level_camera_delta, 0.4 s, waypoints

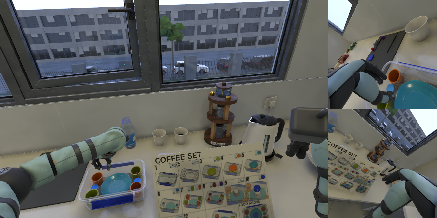R 185 182 151, 0 100 0, 38 0 93, 81, tips 13 -10 103, 18 89 104, 3 90 105. L -286 508 499, -1 100 0, 97 1 -26, 29, tips 12 -18 104, 18 -60 105, 4 -60 106. Base. Camera 1394, -2 43 90, 100 5 0

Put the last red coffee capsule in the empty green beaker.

R500500500 L364527440500485499499t500500500i500501500m500500500 B500500500
